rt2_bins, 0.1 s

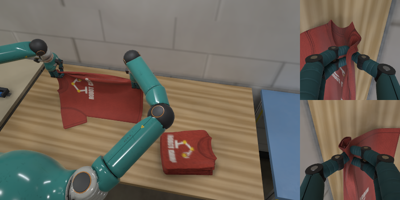R 659 -229 188, 34 2 -94, -94 -6 -34, 0, tips 0 -7 143, 12 8 144, -12 7 144. L 633 186 189, 35 2 -94, 94 6 35, 1, tips 0 10 144, 12 -9 145, -12 -9 144. Base. Camera -154 -503 1049, 63 17 -76, 25 -97 -1

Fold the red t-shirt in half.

0 128 128 128 128 128 128 255 128 128 128 128 128 128 128 128 128 128 128 128 128 128 128 255 128 128 128 128 128 128 128 128 128 128 128 128
